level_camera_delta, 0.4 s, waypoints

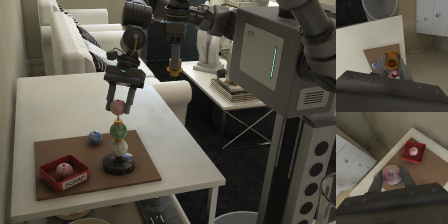R -126 473 1000, -17 82 -55, -96 0 29, 46. L 35 331 1008, 0 100 0, -8 0 -100, 33. Base. Camera 1483, 2 43 90, 100 -4 0

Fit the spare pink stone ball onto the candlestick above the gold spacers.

R500511500500500500490 L500500500500500500489 B500500500
